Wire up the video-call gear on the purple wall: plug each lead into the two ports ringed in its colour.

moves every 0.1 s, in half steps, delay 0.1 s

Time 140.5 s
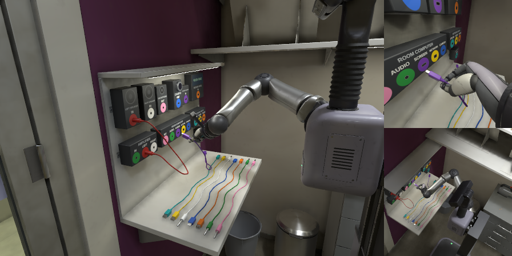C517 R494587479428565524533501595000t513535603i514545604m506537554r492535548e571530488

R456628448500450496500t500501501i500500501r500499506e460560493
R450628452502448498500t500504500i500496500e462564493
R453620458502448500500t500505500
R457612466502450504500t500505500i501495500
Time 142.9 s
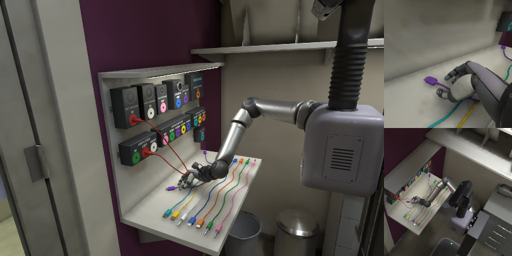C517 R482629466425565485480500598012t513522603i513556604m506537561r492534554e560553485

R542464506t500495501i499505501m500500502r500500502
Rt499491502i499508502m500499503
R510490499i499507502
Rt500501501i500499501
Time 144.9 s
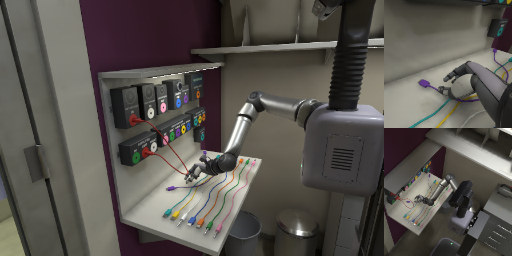C517 R489624467425565485480500598008t512525604i513553605m505537562r492534556e566548489

R431522480501520488500
R437528481501518488500
R455534486501512492500
R473534492
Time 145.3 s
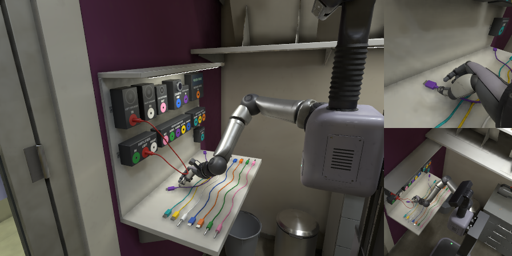C517 R480627465428569492489500599008t512525604i513553605m505537562r492534556e557550483

R486526495e487526487
hold
R498506498
hold
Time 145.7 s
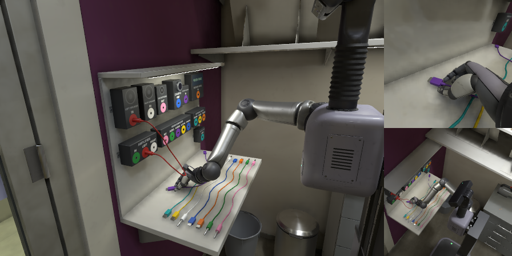C517 R477631464429570494492501600008t513525604i513553605m505537562r492534556e554554479

hold
Rt499503500i500496500
Rt499504500
Ri500495500
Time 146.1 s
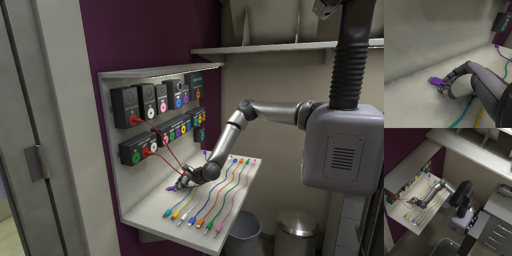C517 R477631464429570494492500600006t513526604i513552606m505537562r492534556e554554479

Rt499505500i500494500
Rt499505500
Ri501493500
Rt499505500i501494499
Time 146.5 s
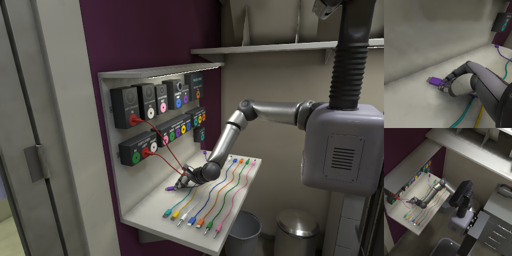C517 R477631465429570494492500600000t513530605i513548606m505537562r492534556e554554479

Rt500503499i501495498
Rt500509497i502489496m500500498r500500498
Rt500511496i502487496m500500497
R500500500i502488496r500500497
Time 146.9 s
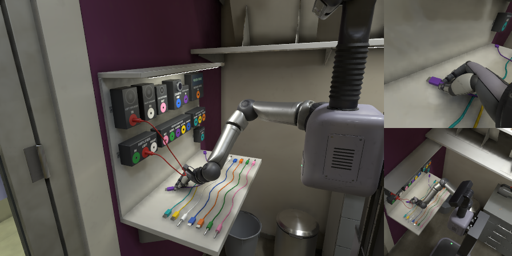C517 R477631464429570494492501600000t514531605i514546606m505537561r492534555e554554479

R500494500m500500497
R500484500r500500498
R500468498t499511497i501491497m500500497r500500498
R500458498t499509498i500494498r500500498
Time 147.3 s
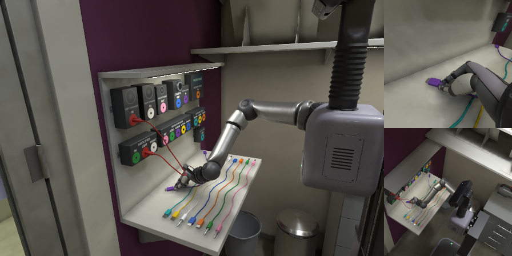C517 R477631465429570494492501600000t514530605i514543606m505537558r492534552e554554479

R502464498m500500498
Rr500501499
R500490498i501494498m501500500
hold
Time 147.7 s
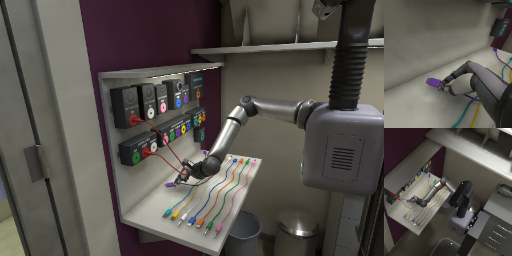C517 R477626465429570494492501600000t512529606i514543605m505537556r492535550e555550481

hold
R506468501498506500500t501511497i501493498m500500501
R512436503492514501500t501512496i501492497m499500500
R517402511486524505500
R525384518481532506500m500500499r500500499
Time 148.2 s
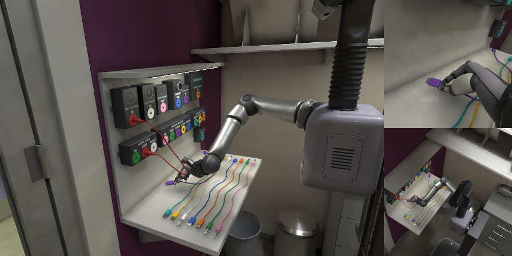C517 R477622465429570495494502600000t512530606i514544606m506537557r492535550e556548481

R542376526479538512500t501511497
R562376529481542516500m500500499e565450538
R586382529482544519500t501512497i502489497r500501499
R602390531486546519500t501513496i502488496m500501498
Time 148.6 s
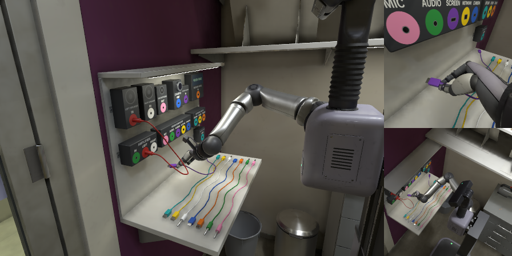C517 R482605469425566501512512599000t512531605i514545606m506537556r492535549e563539486

R601394537491548517500t501514495i502486495r500501499
R585400543493546515500t502516494i503485494r500500499
R546414552495538512500t502517494i503484494m500500499
R509432555495530508500t502519493i503483493r500500499
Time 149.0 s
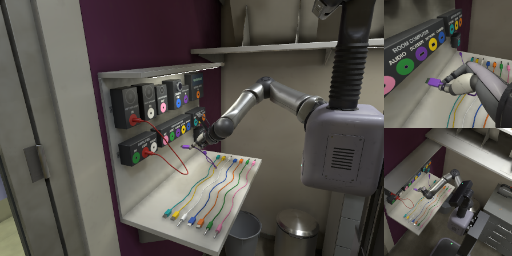C517 R497588475421559516534521592000t512530605i514544606m506538554r492536548e575533491

R490456543t502517494i503485494m500500499
Rt501512496i502490496
Rt501511497i501491497
Rm500500501r500500501
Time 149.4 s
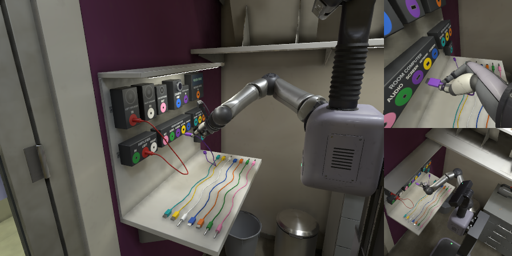C517 R498579483421557524544524586000t512531605i514544606m506538553r492536547e579531492

hold
R500498498
R498498500500502500500
R486492501499508494500
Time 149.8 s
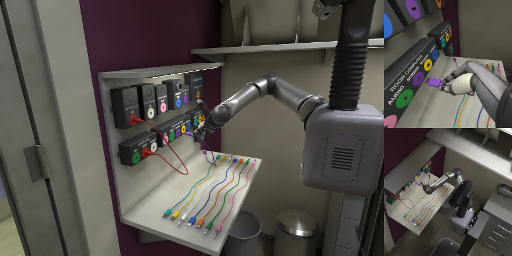C517 R498579483422557525545524586000t512531605i514545606m506538554r492536548e579531492

R472486502495514490500
R466488503495514490500
R467494505
R477500508
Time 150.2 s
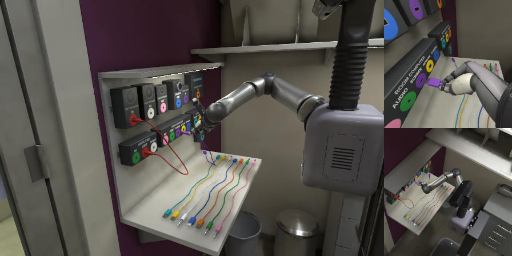C517 R495578484425560528550524583000t512531605i514545606m506538554r492536548e575530490

R487504509
R491506507
R494506505
R494502501
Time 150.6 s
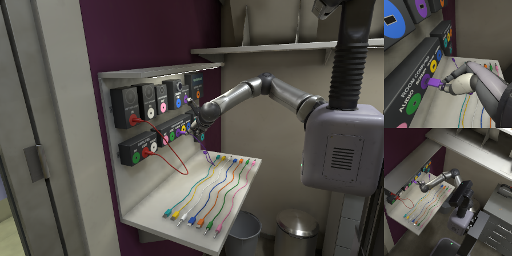C517 R492579486427561529552524582000t512531605i514545606m506538554r492536548e573530489

R496498500
Ri502489496m500499501
Rt502513496i502488496
Rt502515495i502487495m500500499r500500499
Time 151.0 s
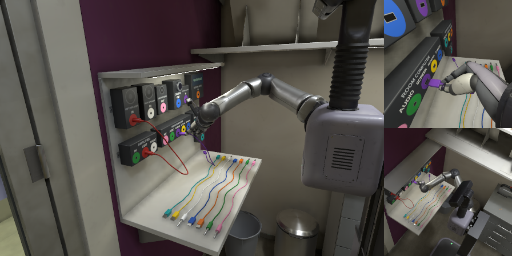C517 R491579486426561529552524582000t511531605i514545606m506538554r492536548e573530489

Rt503516494i503485494
Rt503517494i503484494
Rt503518493i503482492
R498498498i503482493
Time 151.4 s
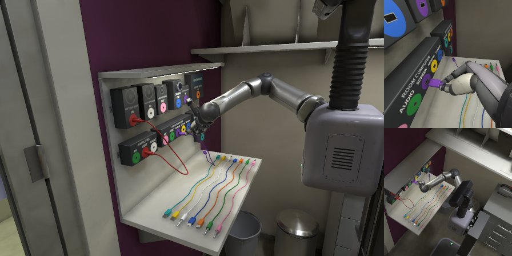C517 R491579486426561529552524582000t511531605i514545606m506538553r492536547e573530489

R502498496
R506498495
R509498493503502508500
R509498491505504516500t503514495i501487495
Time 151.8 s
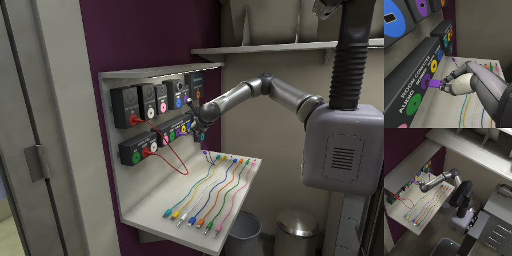C517 R492579486426561529552524582000t511531605i515544606m506538553r492536547e573530489

Rt502510497i500491497
Rm500500501
Rr500500501
Rt503511497
